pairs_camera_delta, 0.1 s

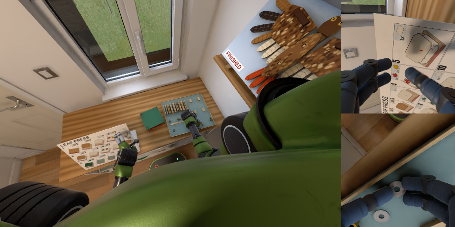R 194 129 1005, 3 44 90, -97 -21 13, 10, tips 0 -15 129, 12 13 131, -12 13 131. L -327 151 726, -60 -48 64, 13 73 67, 18, tips 0 18 146, 12 -17 146, -12 -17 147. Base. Head -20 64. Camera 1771, 0 -43 -90

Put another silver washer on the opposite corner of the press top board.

R: position x=-5 y=-12 z=-20 rotation rx=+0.0 ry=-0.4 rz=-0.9 grip=-10 thumb thumb_x=+0 thumb_y=+3 thumb_z=-1 index index_x=+0 index_y=-3 index_z=-1 middle middle_x=+0 middle_y=-3 middle_z=-1 | L: position x=+0 y=+0 z=+0 grip=-1 thumb thumb_x=+0 thumb_y=-1 thumb_z=-1 index index_x=+0 index_y=+1 index_z=+0 middle middle_x=+0 middle_y=+0 middle_z=+0 | base forward=+0 left=+0 turn_left=+0.0 | head pan=+0.1 tilt=+0.0
